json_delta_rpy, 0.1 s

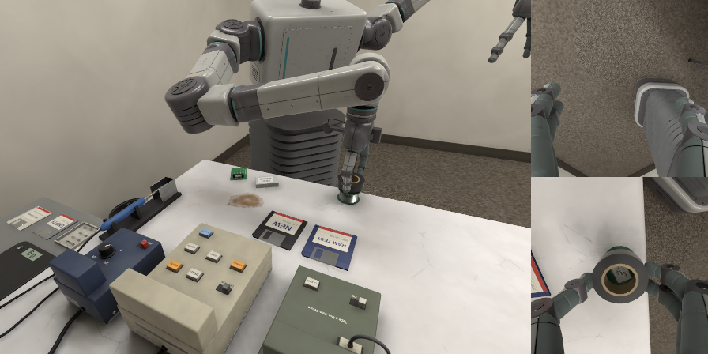R 572 -103 798, 0 0 -100, -64 76 0, 54, tips 0 -36 145, 12 35 147, -12 34 146. L 496 426 1024, 0 0 -100, 0 -100 0, 126, tips 0 75 145, 12 -74 147, -12 -74 147. Camera 1025 -464 1138, -82 26 -51, 33 94 -4

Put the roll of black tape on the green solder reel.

{"right": {"position": {"x": -0.2, "y": 0.1, "z": -1.0}, "grip": 0.31, "thumb": {"thumb_x": 0.0, "thumb_y": -2.8, "thumb_z": 0.1}, "index": {"index_x": 0.0, "index_y": 2.8, "index_z": 0.8}, "middle": {"middle_x": 0.0, "middle_y": 2.6, "middle_z": 0.7}}}
